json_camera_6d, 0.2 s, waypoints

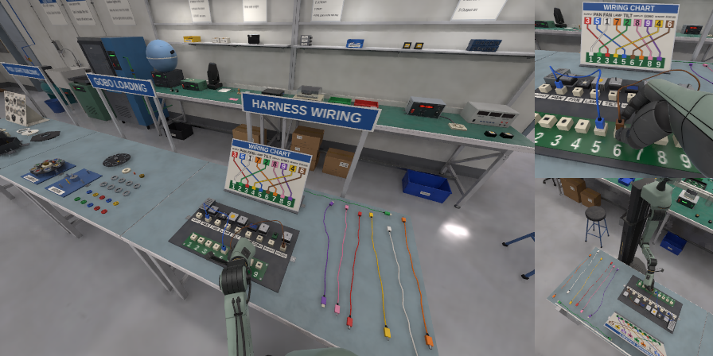R -144 314 793, -45 45 77, 54 -55 64, 0, tips 17 43 149, 24 71 151, 8 54 76, -13 52 67. Base. Head -49 39. Camera 1584, 0 -78 -63
{"arm": {"position": [-0.144, 0.314, 0.793], "rotation": [-0.715, -0.700, -0.003, 0.538, -0.552, 0.637], "gripper": 0.000, "thumb": [0.017, 0.043, 0.149], "index": [0.024, 0.071, 0.151], "middle": [0.008, 0.054, 0.076], "ring": [-0.013, 0.052, 0.067]}, "base": [0.000, 0.000, 0.000], "head": [-0.847, 0.680]}

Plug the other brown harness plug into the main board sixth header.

{"arm": {"position": [-0.144, 0.314, 0.793], "rotation": [-0.715, -0.699, -0.004, 0.537, -0.553, 0.637], "gripper": 0.000, "thumb": [0.018, 0.043, 0.149], "index": [0.024, 0.071, 0.150], "middle": [0.008, 0.054, 0.076], "ring": [-0.013, 0.052, 0.067]}, "base": [0.000, 0.000, 0.000], "head": [-0.848, 0.680]}
